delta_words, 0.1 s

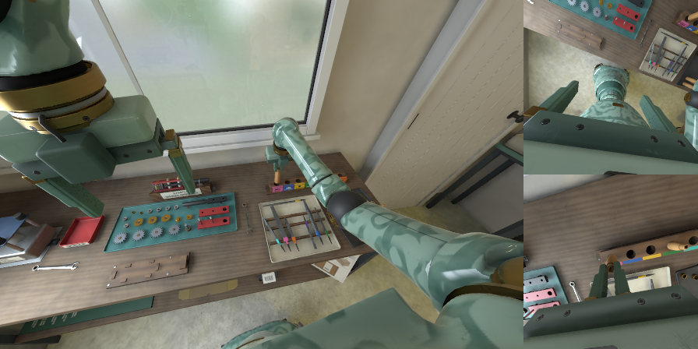R 69 510 518, -4 98 19, 99 0 17, 12. L -162 193 144, 1 100 1, 95 -1 31, 110. Base. Camera 1349, 0 73 69, 100 0 0

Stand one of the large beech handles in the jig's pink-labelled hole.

R left 1 down 3 near 1 cw 1 close 12 L right 0 B500500500
